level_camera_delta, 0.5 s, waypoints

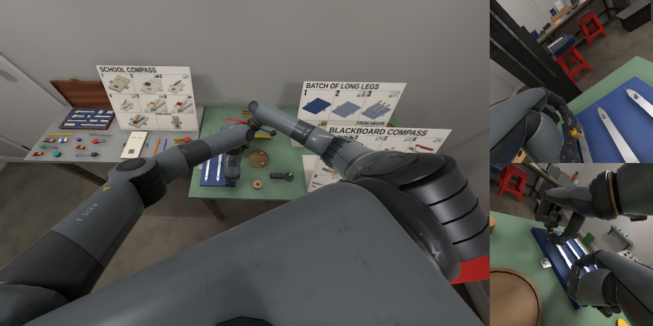R -22 676 434, -13 99 -8, -85 -15 -50, 0, tips 35 77 94, 30 110 121, 6 40 65, -13 37 60. L -63 673 293, -1 100 0, -5 0 100, 1, tips 16 -33 107, 25 -58 109, 6 -44 65, -13 -41 58. Base. Head -24 61. Camera 696, 0 88 48, 100 0 0

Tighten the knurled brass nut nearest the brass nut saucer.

R501503500501500499501t500500500i501496501m500500500r500500500 L499501503500425500499t502494498i499507497m500499499r500500500 B500500500
